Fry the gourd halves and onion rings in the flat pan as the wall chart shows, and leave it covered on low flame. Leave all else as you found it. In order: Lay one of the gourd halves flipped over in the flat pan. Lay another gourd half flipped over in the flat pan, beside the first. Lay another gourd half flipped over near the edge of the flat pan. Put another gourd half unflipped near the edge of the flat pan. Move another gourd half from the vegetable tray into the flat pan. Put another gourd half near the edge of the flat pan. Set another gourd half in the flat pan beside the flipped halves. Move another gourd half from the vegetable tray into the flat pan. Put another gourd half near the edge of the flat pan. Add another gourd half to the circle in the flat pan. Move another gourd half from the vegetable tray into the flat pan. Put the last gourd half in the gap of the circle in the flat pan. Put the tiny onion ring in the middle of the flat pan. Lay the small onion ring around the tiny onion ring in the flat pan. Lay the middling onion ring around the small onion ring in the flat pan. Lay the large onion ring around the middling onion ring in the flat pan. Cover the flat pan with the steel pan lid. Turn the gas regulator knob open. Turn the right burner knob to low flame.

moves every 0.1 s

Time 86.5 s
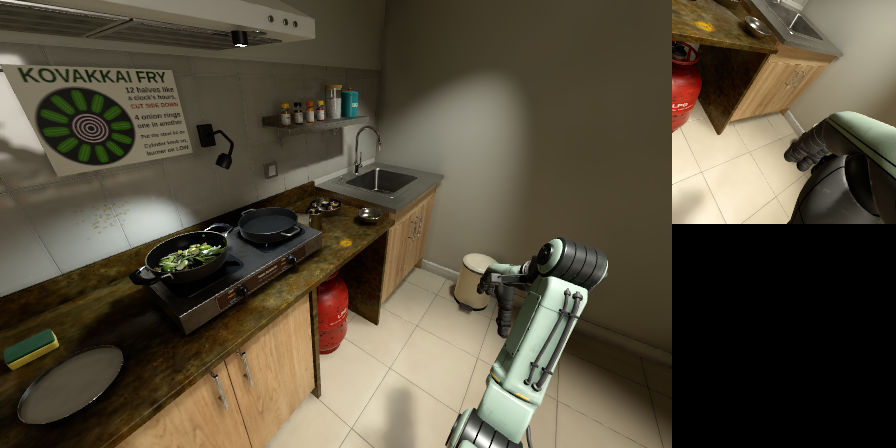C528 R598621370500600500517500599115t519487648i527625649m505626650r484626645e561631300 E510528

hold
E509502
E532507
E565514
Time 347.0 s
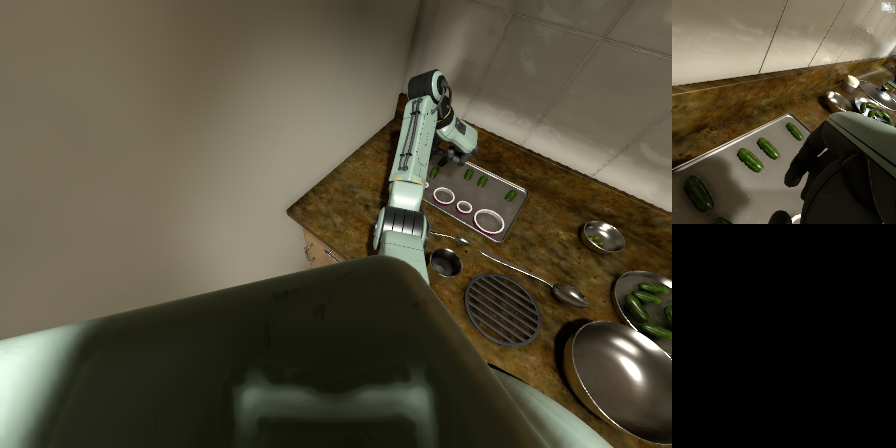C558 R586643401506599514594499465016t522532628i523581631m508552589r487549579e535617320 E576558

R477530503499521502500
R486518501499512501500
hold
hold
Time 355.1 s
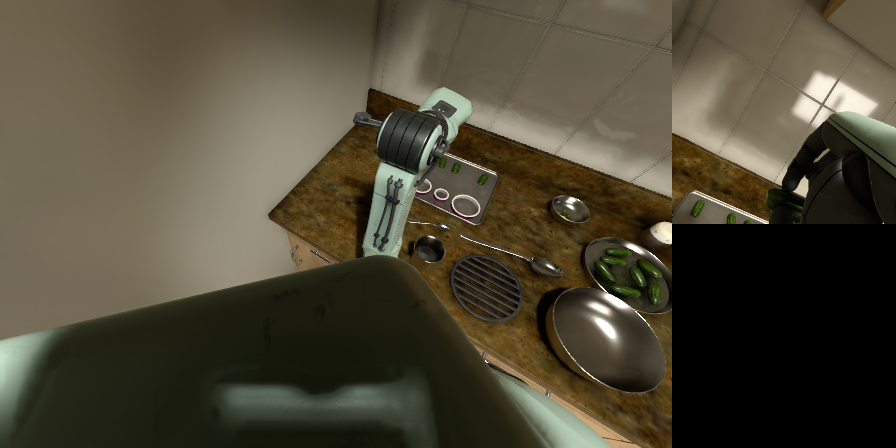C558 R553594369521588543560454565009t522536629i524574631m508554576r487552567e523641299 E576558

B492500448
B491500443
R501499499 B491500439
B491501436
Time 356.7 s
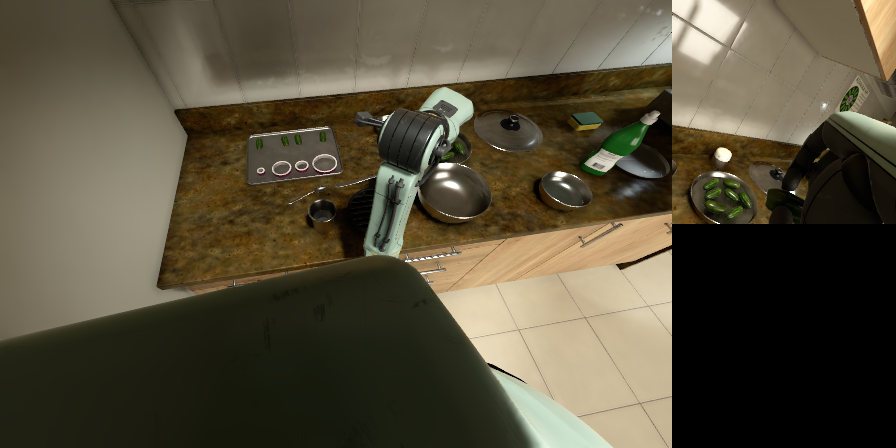C558 R553594369521588543560454565009t522536629i524574631m508554576r487552567e523641300 E576558

R500500500 B494500461
R499500500 B495500467
B496500473
B497500479
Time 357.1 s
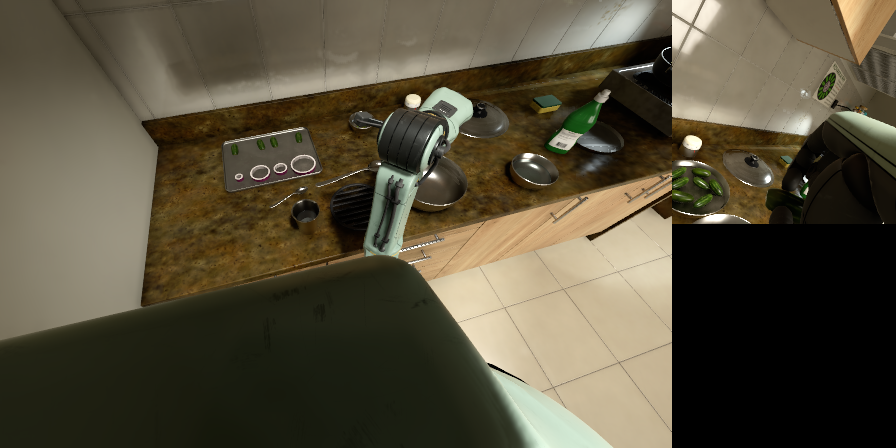C558 R553594369521588543560454565009t522536629i524574631m508554576r487552567e523641300 E576558

B498500486
R499500501 B499500493
hold
hold
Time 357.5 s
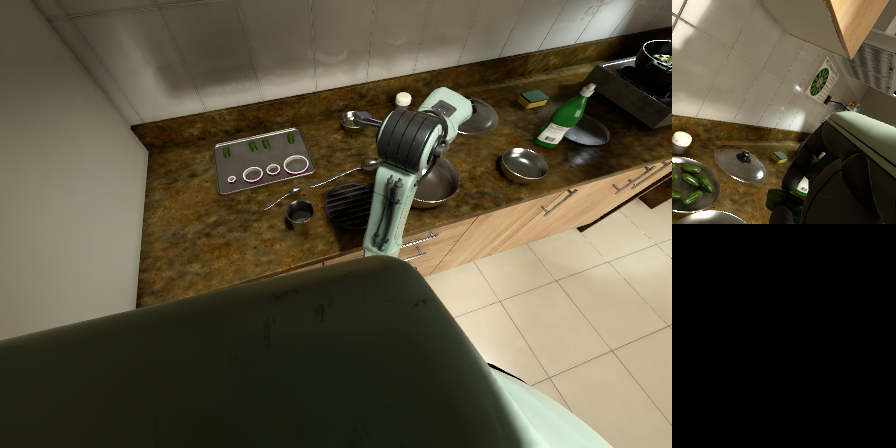C558 R553594370521588543560454565009t522536629i524574631m508554576r487552567e523641300 E576558

hold
hold
B501500500
B503500500
B506500500
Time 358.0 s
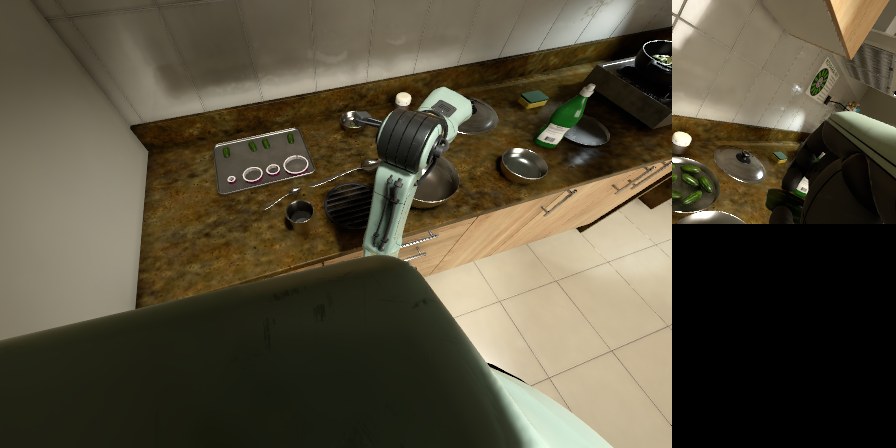C557 R553594370521588543560454565009t522536629i524574631m508554576r487552567e523641300 E576558

B509500501
B513500501
B516500501
B518500501
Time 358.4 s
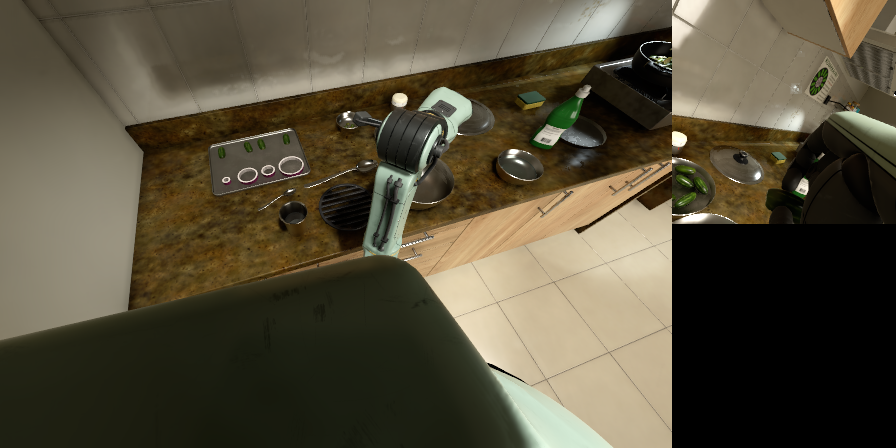C558 R553594370521588543560454565009t522536629i524574631m508554576r487552567e523641300 E576558

B521500502
B525500502
B527500502
B530500502
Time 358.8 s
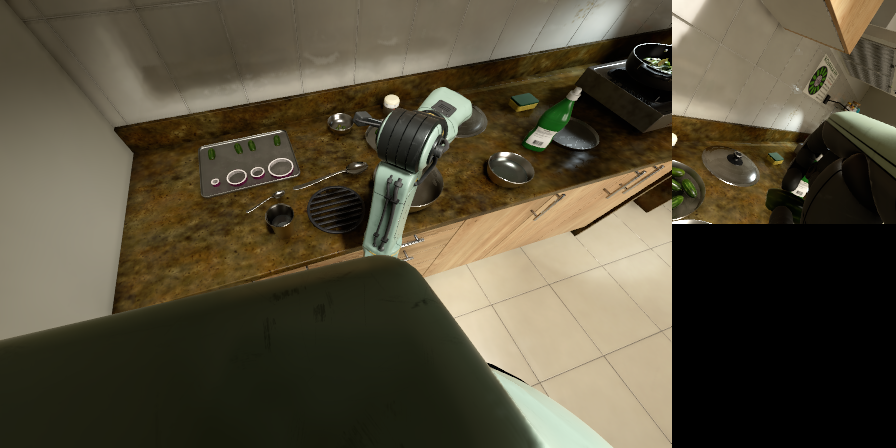C558 R553594370521588543560454565009t522536629i524574631m508554576r487552567e523641300 E576558

B533500503
B536500503
B538500503
B540500503
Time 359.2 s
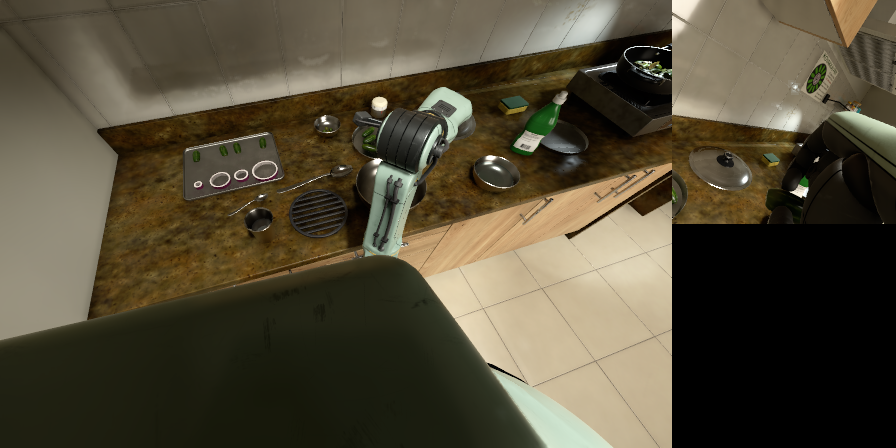C558 R553594370521588543560454565009t522536629i524574631m508554576r487552567e523641300 E576558

B543500503
B546500503
B548500504
B550500504
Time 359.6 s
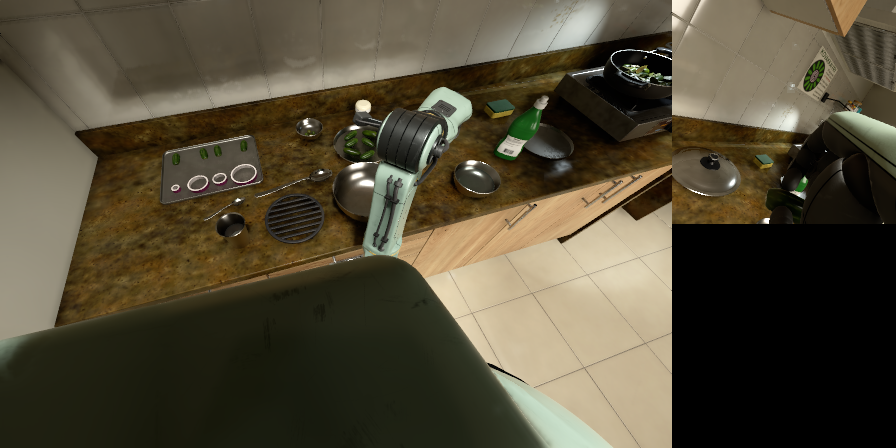C558 R553594370521588543560454565009t522536629i524574631m508554576r487552567e523641300 E576558

B552500504
B553500504
B555500504
B558500504
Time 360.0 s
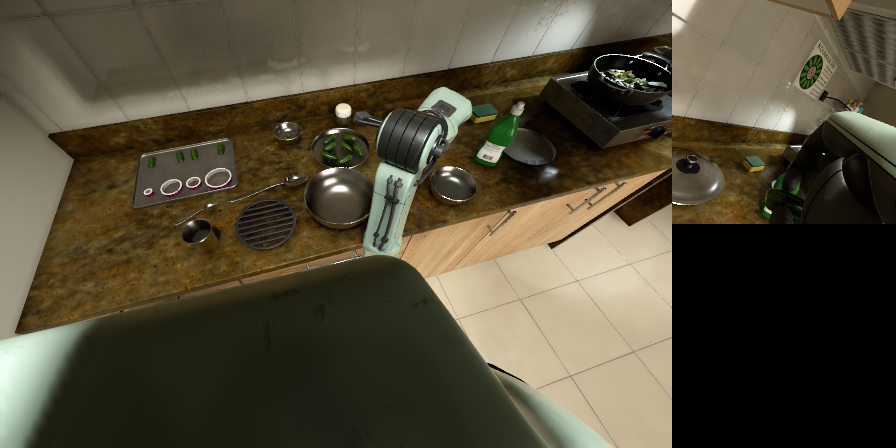C557 R553594370521588543560454565009t522536629i524574631m508554576r487552567e523641300 E576558

B559501505
B560501505
B562500503
B564500502
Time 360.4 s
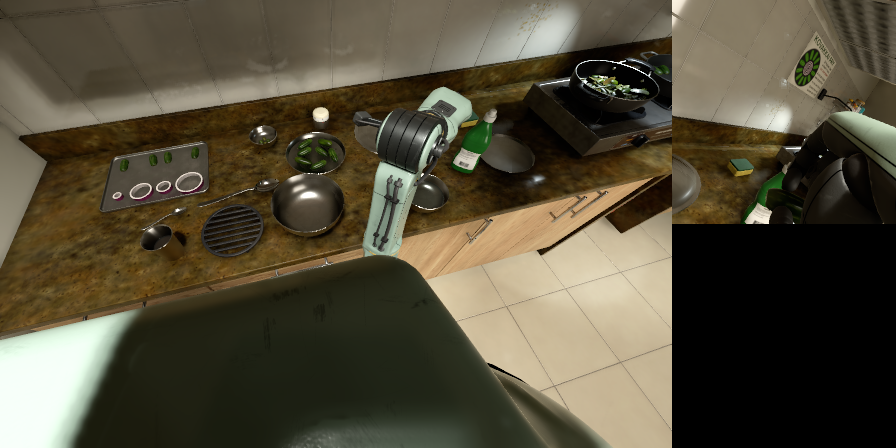C558 R553594370521588543560454565009t522536629i524574631m508554576r487552567e523641300 E576558

B564500505
B565501505
B566501505
B566500503
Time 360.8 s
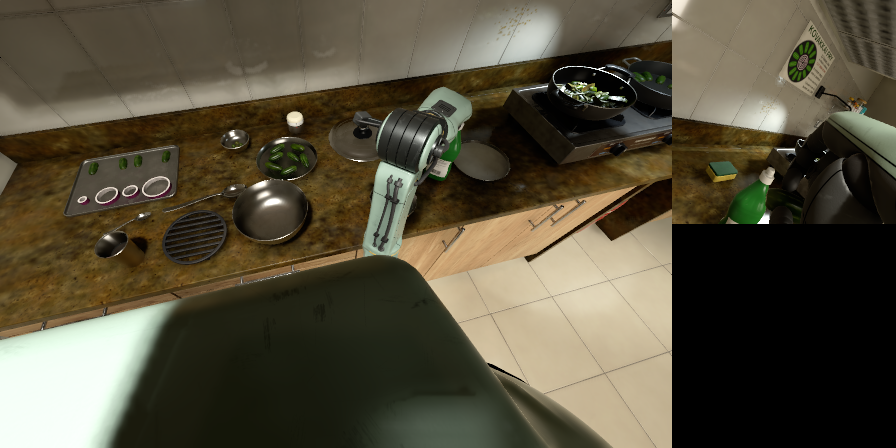C558 R553594370521588543560454565009t522536629i524574631m508554576r487552567e523641300 E576558

B567500503
B568500505
B568501506
B568501505
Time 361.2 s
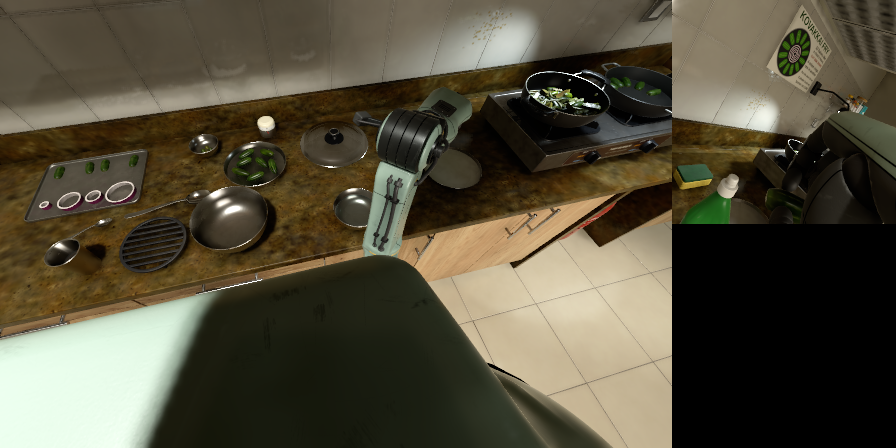C557 R553594370521588543560454565009t522536629i524574631m508554576r487552567e523641300 E576558

B568500504
B568500503
B568500505
B567500505
